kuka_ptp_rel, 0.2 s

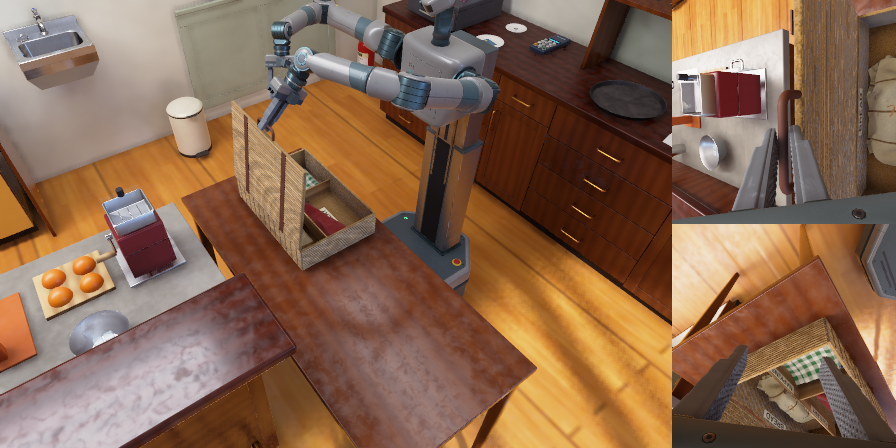R joints 113 87 -105 119 102 -74 -17, 494 -445 291, 26 30 -92, -74 67 0, 79. L joints 115 11 -98 80 -98 68 -13, 776 -53 470, 61 -16 -78, -80 -12 -59, 14. Torso joints 801. Base. Camera 1358 1209 1403, -39 -58 -71, -82 57 -1

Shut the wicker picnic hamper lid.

L: PTP_REL {A1 0.64, A2 1.11, A3 -0.15, A4 4.84, A5 -1.22, A6 0.54, A7 3.98}
